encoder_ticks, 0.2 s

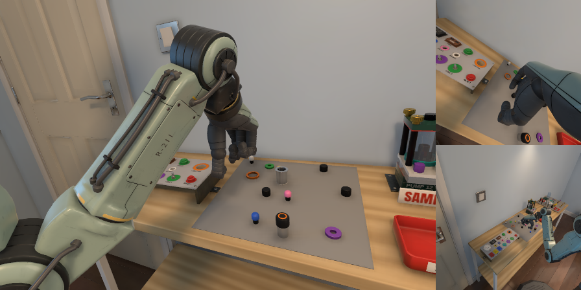R joints 13 9 125 25 -105 -23, 534 4 105, -5 7 -100, 91 42 -2, 22, tips 22 27 129, 23 85 130, 8 52 90, -13 49 79. Torso joints 588. Camera 244 -345 333, 57 74 -35, 76 -64 -12
2193,2149,3472,2337,854,1788,22,22,27,129,23,85,130,8,52,90,-13,49,79,588

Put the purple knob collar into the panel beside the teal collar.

2259,2185,3423,2355,855,1720,23,22,27,129,23,85,130,8,52,90,-13,49,79,588
